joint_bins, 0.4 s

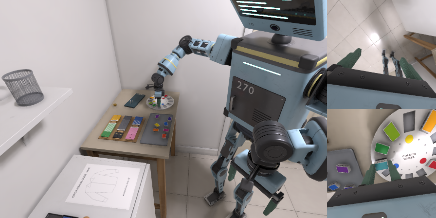R joints 27 91 -60 93 89 -51 38, 260 -603 44, 0 1 -100, -58 -81 0, 35. L joints 107 48 -98 97 -83 89 -132, 471 274 287, 0 0 -100, 0 -100 0, 110. Torso joints 519. Base. Camera 819 390 786, -42 -70 -57, -85 53 -3

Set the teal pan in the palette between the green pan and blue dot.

127 125 127 125 126 130 128 78 128 128 128 128 128 128 128 255 128 128 128 128
